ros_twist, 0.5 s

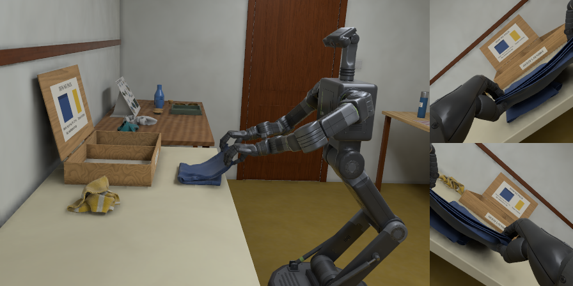R 512 -123 911, 57 6 -82, 82 8 57, 0, tips 15 47 121, 21 59 126, 3 56 125, -13 50 122, -28 52 109. L 513 102 911, 57 -6 -82, -82 9 -57, 0, tips 16 -43 122, 21 -59 125, 4 -59 125, -13 -53 122, -27 -55 109. Base. Camera 730 1899 1447, -8 -97 -24, -100 7 5

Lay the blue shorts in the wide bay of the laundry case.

right_twist: {linear: {x: 0.058, y: 0.001, z: 0.113}, angular: {x: -0.05, y: 0.37, z: 0.02}}
right_gripper: {position: 0.000}
right_thumb: {thumb_x: 0.000, thumb_y: 0.000, thumb_z: 0.000}
right_index: {index_x: 0.000, index_y: 0.000, index_z: 0.000}
right_middle: {middle_x: 0.000, middle_y: 0.000, middle_z: 0.000}
right_ring: {ring_x: 0.000, ring_y: 0.000, ring_z: 0.000}
right_little: {little_x: 0.000, little_y: 0.000, little_z: 0.000}
left_twist: {linear: {x: 0.059, y: 0.001, z: 0.114}, angular: {x: 0.04, y: 0.37, z: 0.00}}
left_gripper: {position: 0.000}
left_thumb: {thumb_x: 0.000, thumb_y: 0.002, thumb_z: 0.002}
left_index: {index_x: 0.000, index_y: 0.000, index_z: 0.000}
left_middle: {middle_x: 0.000, middle_y: 0.000, middle_z: 0.000}
left_ring: {ring_x: 0.000, ring_y: 0.000, ring_z: 0.000}
left_little: {little_x: 0.000, little_y: 0.000, little_z: 0.000}
cmd_vel: {linear: {x: 0.000, y: 0.000}, angular: {z: 0.000}}
